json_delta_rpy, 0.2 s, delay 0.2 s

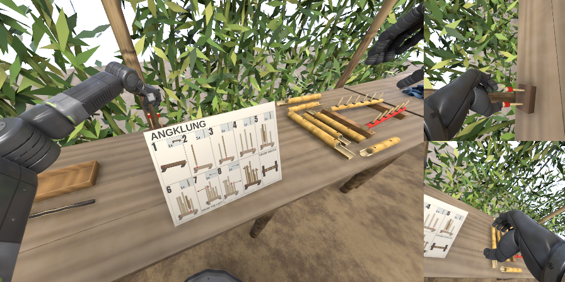R 461 -299 412, 25 5 -97, 95 16 26, 58, tips 15 10 124, 21 83 125, 4 83 125, -12 83 121, -28 86 109. L 747 328 159, 20 34 -92, -89 45 -3, 30, tips 15 -24 125, 21 -69 125, 4 -70 125, -13 -70 121, -27 -72 110. Base. Camera 165 5 490, 74 5 -68, 6 -100 -1

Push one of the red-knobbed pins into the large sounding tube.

{"right": {"grip": 0.61}, "left": {"position": {"x": 2.2, "y": -9.7, "z": -7.1}, "rotation": {"roll": 0.0, "pitch": -0.4, "yaw": 0.0}}}
